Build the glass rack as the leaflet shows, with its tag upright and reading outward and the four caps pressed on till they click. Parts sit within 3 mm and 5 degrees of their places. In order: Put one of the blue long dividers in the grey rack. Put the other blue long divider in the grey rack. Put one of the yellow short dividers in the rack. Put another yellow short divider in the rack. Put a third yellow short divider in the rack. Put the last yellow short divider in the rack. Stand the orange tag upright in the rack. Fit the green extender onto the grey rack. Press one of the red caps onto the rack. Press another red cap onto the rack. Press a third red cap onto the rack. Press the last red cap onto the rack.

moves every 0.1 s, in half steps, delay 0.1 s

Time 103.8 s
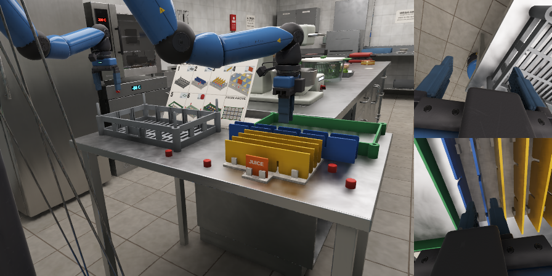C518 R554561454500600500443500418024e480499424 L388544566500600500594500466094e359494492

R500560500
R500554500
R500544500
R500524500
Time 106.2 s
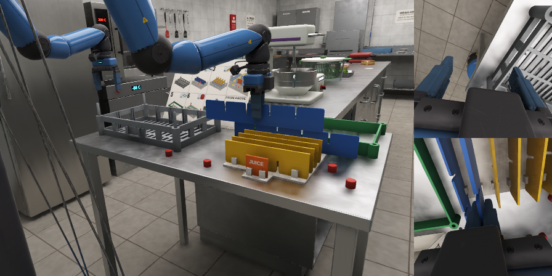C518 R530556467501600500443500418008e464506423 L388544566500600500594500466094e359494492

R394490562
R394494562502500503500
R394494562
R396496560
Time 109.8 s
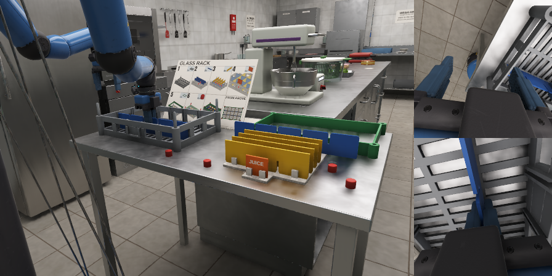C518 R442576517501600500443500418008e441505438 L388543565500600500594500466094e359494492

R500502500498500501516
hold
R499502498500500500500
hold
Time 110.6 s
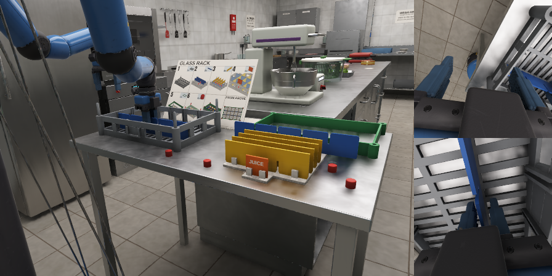C518 R441576516500600499443500418024e441505438 L388544566500600500594500466094e359494492

R500444500
R503434498
R510436493
R533452482
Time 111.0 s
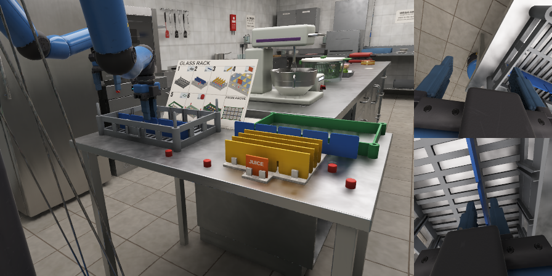C518 R442563516500600500443500418024e441505436 L388544566500600500594500466094e359494492

R560472470
R588484458
R605492448
R613496445500500500500
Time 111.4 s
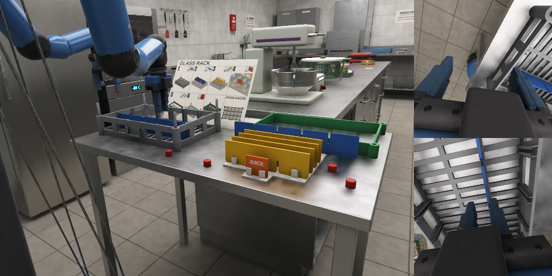C518 R460558508500600500443500418024e445507430 L388544566500600500594500466094e359494492

R615500444
R613502445
R612504444
R613504445
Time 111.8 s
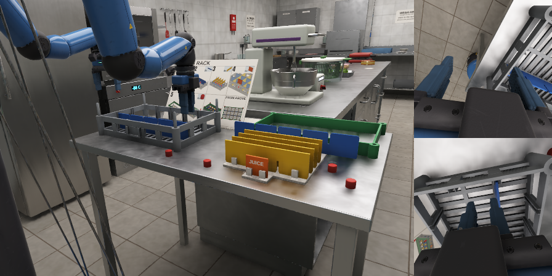C518 R485558496500600500443500418024e450508425 L388543566500600500594500466094e359494492

R613506445
R614506447
R615506444
R615506444
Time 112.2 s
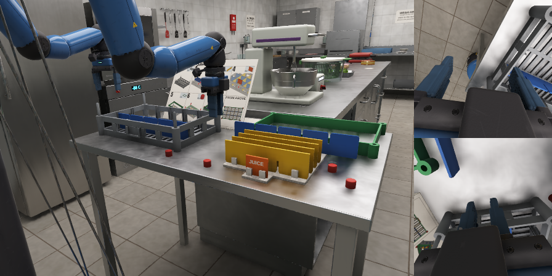C518 R510560484499600500443499418024e457507426 L388544566500600500594500466094e359494492

R613506445
R614506447
R616506446
R613506445500500500500
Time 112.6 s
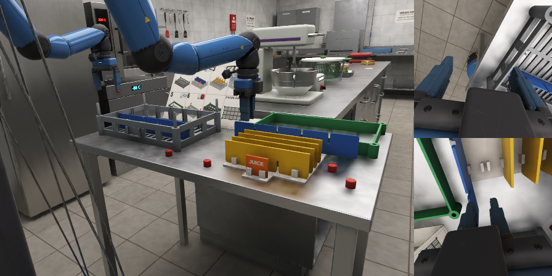C518 R535561473499600500443499418024e470503428 L388544566500600500594500466094e359494492

R612504447
R602504451
R586504459
R550500477
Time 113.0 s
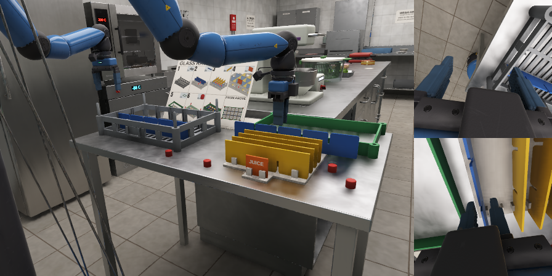C518 R558563462499600500443499418024e486495429 L389544566500600500594500466094e359494492

R517498493
R500498500
hold
R498502501
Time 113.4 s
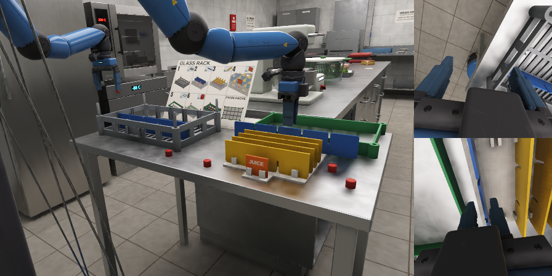C518 R559562462499600500443499418024e488494429 L388544566500600500594500466094e359494492

R498520501499500498500
R501536502
R500546500
R500546500502500499500
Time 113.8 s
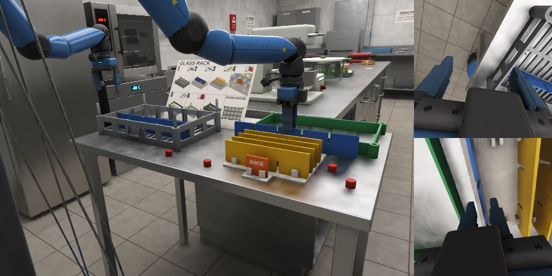C518 R560569462500600499443499418024e489493430 L388543566500600500594500466094e359494492

R498538501
R498526501
R500514500
R499504498
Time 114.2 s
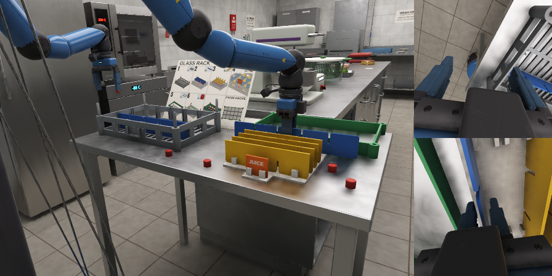C518 R559576462500600500443500418024e490492430 L388544566500600500594500466094e359494492

hold
hold
R500498500500500500476
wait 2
R500500500
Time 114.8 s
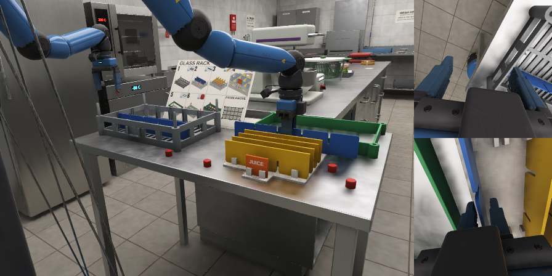C518 R559576462500600500443500418024e490492430 L388544566500600500594500466094e359494492

hold
hold
R500496500
R500474500
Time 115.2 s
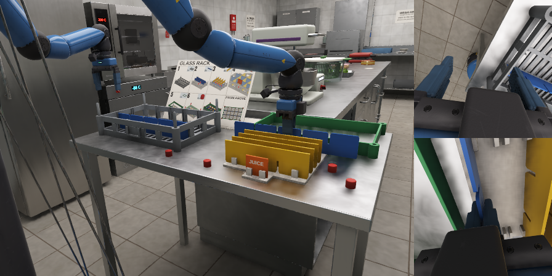C518 R559575462500600500443500418008e490492430 L388544566500600500594500466094e359494492

R498448501
R490440507
R478444513
R453450530
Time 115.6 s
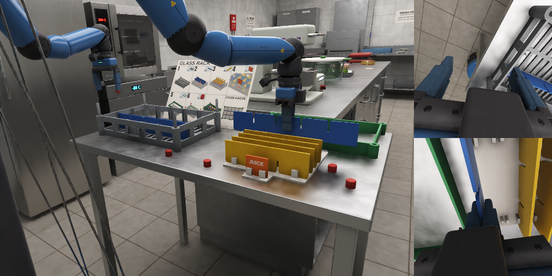C518 R557564463501600500443500418008e485496429 L388544566500600500594500466094e359494492

R430456546
R415466559
R406476565
R400482567
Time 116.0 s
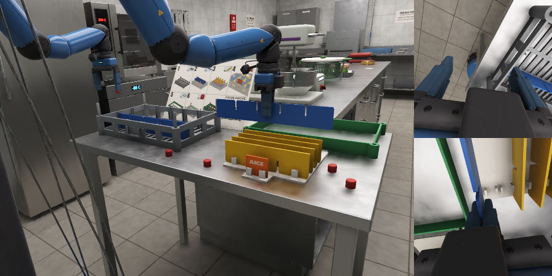C518 R539556475501600500443500418008e473501430 L388544566500600500594500466094e359494492

R400486567
R400490567502500503500
R402492569
R402496569
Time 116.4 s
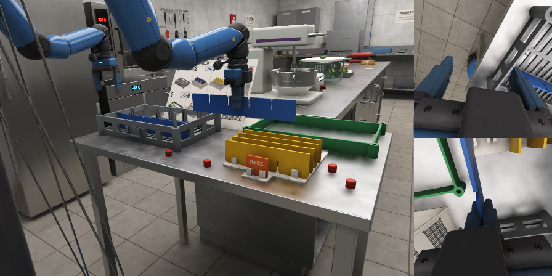C518 R517553490500600500443500418008e463504432 L388543566500600500594500466094e359494492

R402496569
R399498568501500504500
R399498568
R402496569
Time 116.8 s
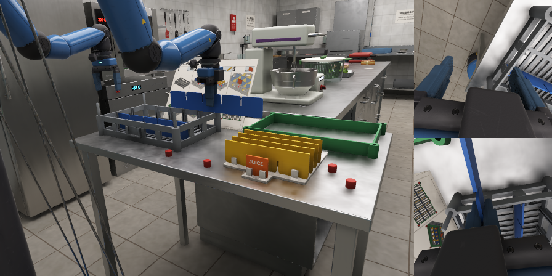C518 R495553504499600500443499418008e457504435 L388544566500600500594500466094e359494492

R402496569
R402498569
R402498569504500502500
R400500567
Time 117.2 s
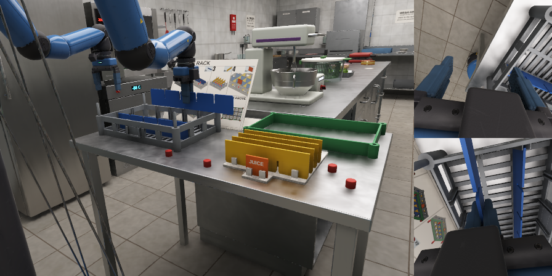C518 R473553519498600501443500418008e451502442 L388544566500600500594500466094e359494492

R403500567
R413500561
R429502549
R459502529501500502500
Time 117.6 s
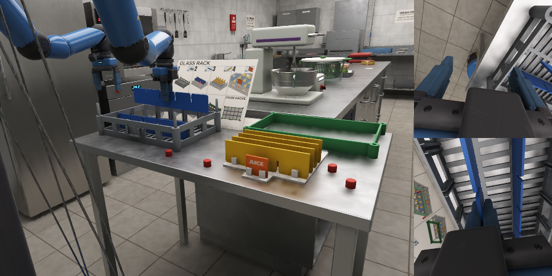C518 R454553532498600501443500418008e446499451 L388544566500600500594500466094e359494492

R487500509
hold
hold
hold
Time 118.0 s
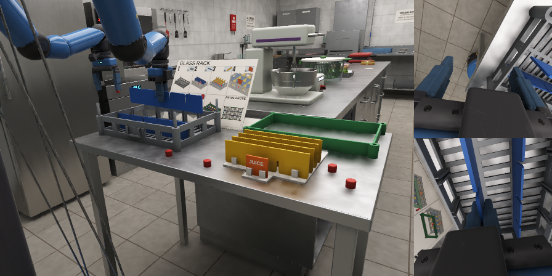C518 R452553533497600502443500418008e446498452 L388544566500600500594500466094e359494492

hold
R500514500500500500504
R500528500
R502526499501498502500
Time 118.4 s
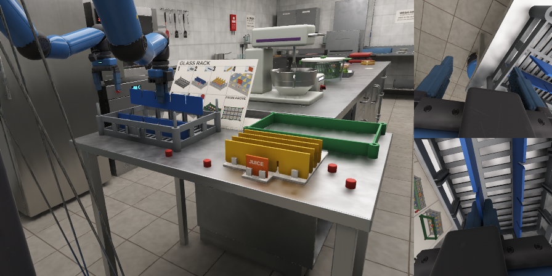C518 R452557533497600502443500418008e446498452 L388544566500600500594500466094e359494492

R504520495
R504520495500500500500
R502526499499500498500
R500550500497500495500
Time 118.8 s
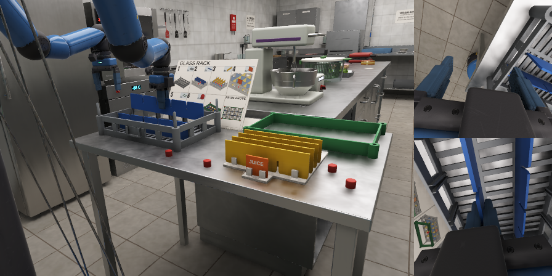C518 R453562532497600502443500418008e446498452 L388543566500600500594500466094e359494492

R498570501495500493500
R498564501
R500546500
R500524500
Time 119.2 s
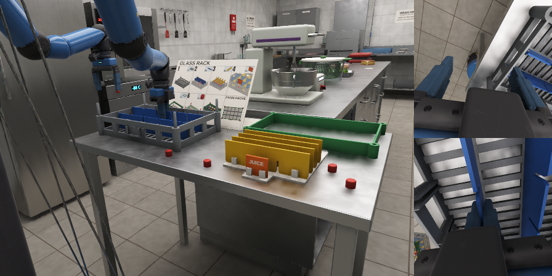C518 R453575533500600499443499418008e446496456 L388544566500600500594500466094e359494492

R500506500
hold
hold
R500502500500500500516
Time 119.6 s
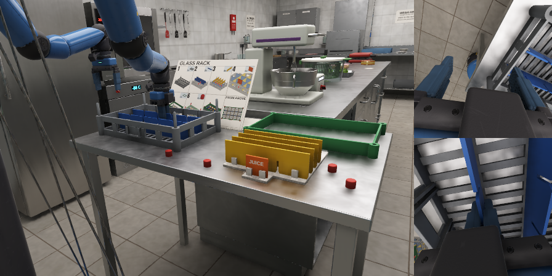C518 R453576533500600500443500418008e446496456 L388543565500600500594500466094e359494492

hold
hold
hold
hold
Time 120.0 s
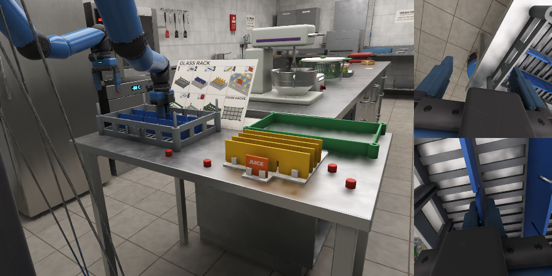C518 R453576533500600500443500418024e445496456 L388544566500600500594500466094e359494492

hold
R500494500
R500472500
R500448497
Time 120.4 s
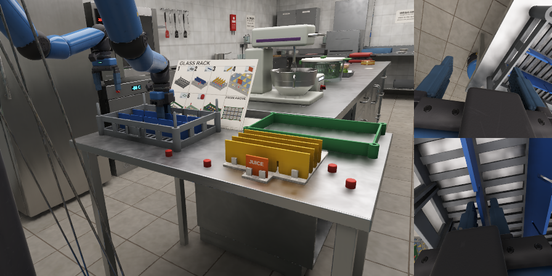C518 R453574533500600500443500418024e445496455 L388544566500600500594500466094e359494492

R500436497
R504438492
R518452473
R533472450497500500500
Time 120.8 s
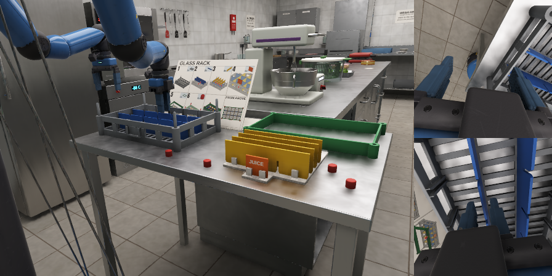C518 R454561530500600500443500418024e446499451 L388544566500600500594500466094e359494492

R552484427496500498500
R565490408496500498500
R569496400497500495500
R571498399497500495500
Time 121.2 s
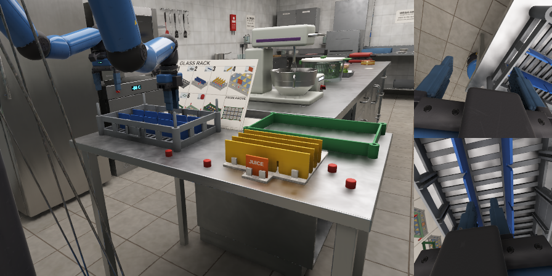C518 R468558512502600498443500418024e448505436 L388544566500600500594500466094e359494492

R569500400497500495500
R569504400494500495500
R569506400494500495500
R571506399495500493500
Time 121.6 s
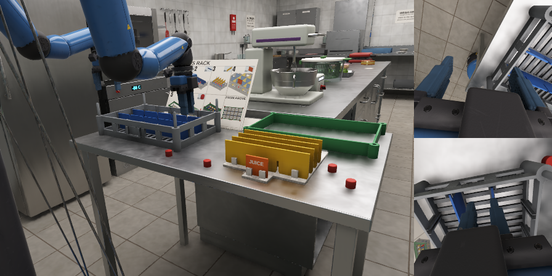C518 R483558491505600496443500418024e447509421 L388544566500600500594500466094e359494492

R571506399495500493500
R571506399495500493500
R571506399495500493500
R572506401493500493500
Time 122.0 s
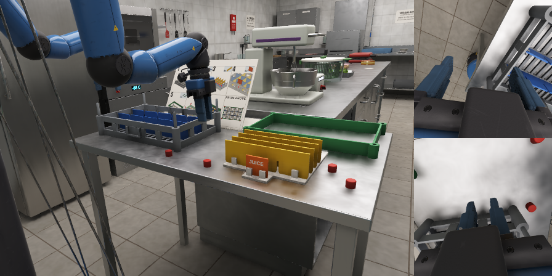C518 R499560469509599494443500418024e444510411 L388543566500600500594500466094e359494492

R572506401493500493500
R569506400495500493500
R571506399495500493500
R571506399495500493500
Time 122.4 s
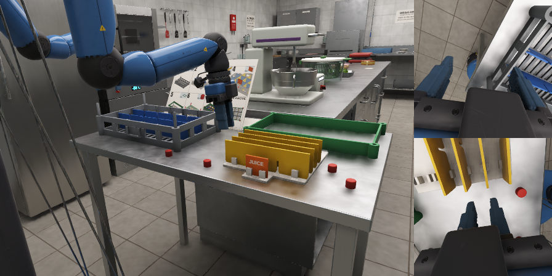C518 R515561448513599490443500418024e441510408 L388544566500600500594500466094e359494492

R569506400497500495500
R569506403497500495500
R563506412495500496500
R553504426
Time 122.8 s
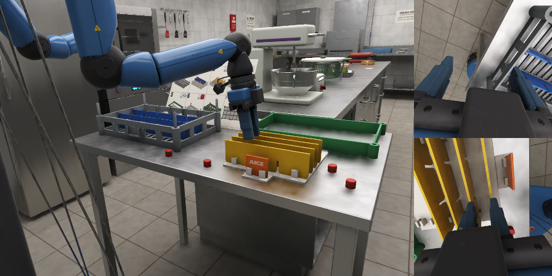C518 R530562427516598489443500418024e445510409 L388543566500600500594500466094e359494492

R532502458
R511502485
R500500497499500498500
hold
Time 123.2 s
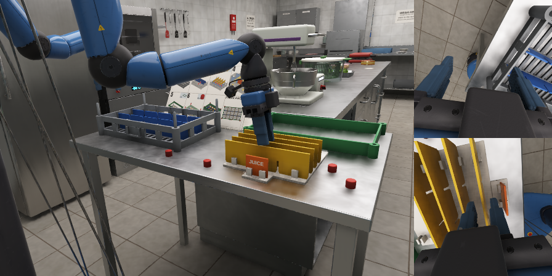C518 R534562422516598488443499418024e447510409 L388544566500600500594500466094e359494492

R501502502
R501518502499500498500
R501536502
R500546500
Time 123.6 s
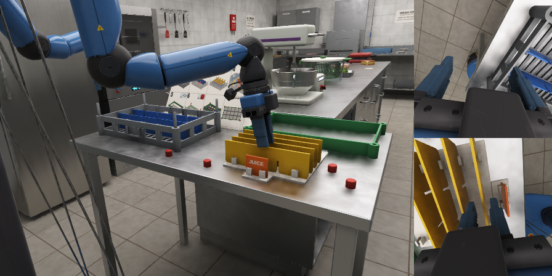C518 R534566422517598487443499418024e446510409 L388544566500600500594500466094e359494492

R500546500502500499500
R499538498
R499528498
R500514500
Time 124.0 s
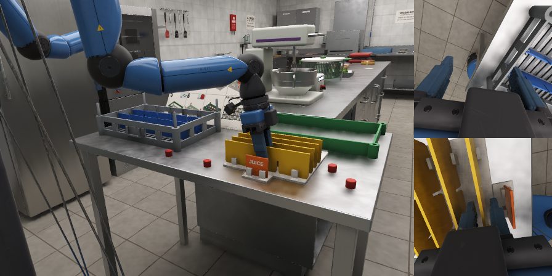C518 R534575422517598488443500418024e447510409 L388544566500600500594500466094e359494492

R500504500
hold
hold
R500498500500500500476
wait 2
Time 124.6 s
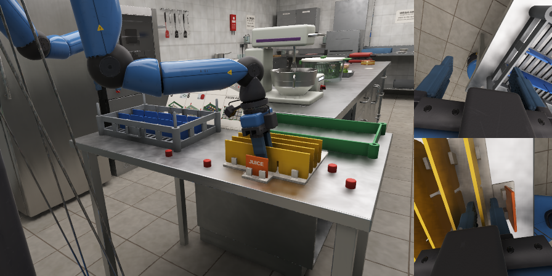C518 R534576422518598488443500418024e447510409 L388544566500600500594500466094e359494492

R500500500
hold
hold
R500496500
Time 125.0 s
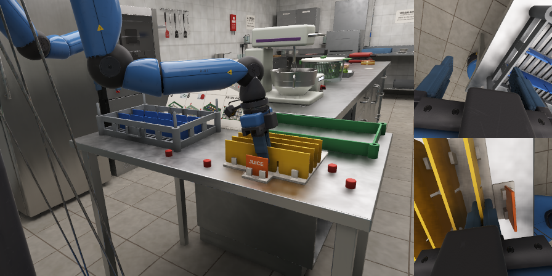C518 R534576422518598488443500418008e447510409 L388544566500600500594500466094e359494492

R500472500
R498442501
R495420503
R490412510500498500500
